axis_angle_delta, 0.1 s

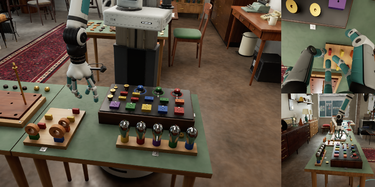R 552 -41 124, 0 0 -100, 80 -60 0, 25, tips 0 -20 147, 78 -25 147, 12 16 147, -12 17 147, -110 -36 130. Base. Camera 1265 424 633, -82 -23 -53, -29 96 3

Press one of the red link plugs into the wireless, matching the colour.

position: 0.4 -0.7 -1.0; rotation: 0.00 0.01 1.00 12.0; gripper: 2.5; thumb: 0.0 0.0 0.0; index: 0.0 0.0 0.0; middle: 0.0 0.0 0.0; ring: 0.0 0.0 0.0; little: -0.2 0.0 -0.2
